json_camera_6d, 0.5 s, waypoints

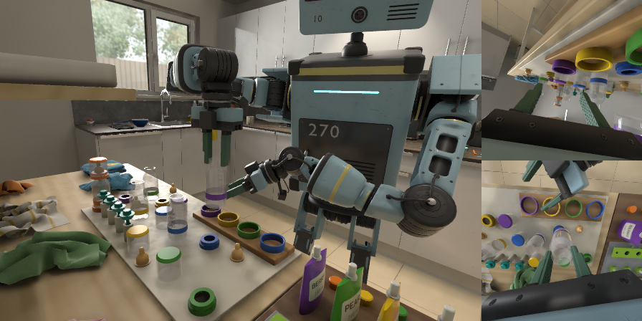R -58 -2 595, -4 97 24, 88 14 -45, 35. L -33 90 754, -86 42 29, -21 23 -95, 72. Base. Camera 380, 3 -97 -25
{"right": {"position": [-0.058, -0.002, 0.595], "rotation": [0.472, -0.191, 0.860, 0.881, 0.142, -0.452], "gripper": 0.035}, "left": {"position": [-0.033, 0.090, 0.754], "rotation": [0.469, 0.877, 0.106, -0.207, 0.226, -0.952], "gripper": 0.072}, "base": [0.000, 0.000, 0.000]}

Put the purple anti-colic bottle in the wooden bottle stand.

{"right": {"position": [-0.078, -0.045, 0.690], "rotation": [0.473, -0.199, 0.858, 0.880, 0.143, -0.452], "gripper": 0.029}, "left": {"position": [-0.033, 0.090, 0.754], "rotation": [0.469, 0.877, 0.106, -0.206, 0.225, -0.952], "gripper": 0.072}, "base": [0.000, 0.000, 0.000]}
